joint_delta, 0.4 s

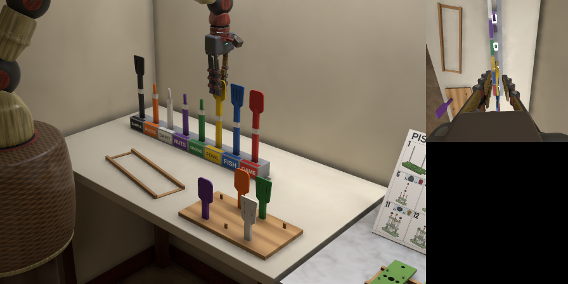R joints 21 29 19 73 0 59 -111, 670 -246 266, -1 0 -100, 100 -1 -1, 26. Torso joints 281. Base. Camera -670 -1440 889, 67 61 -42, 67 -74 0

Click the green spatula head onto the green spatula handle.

R510474469484500573490500
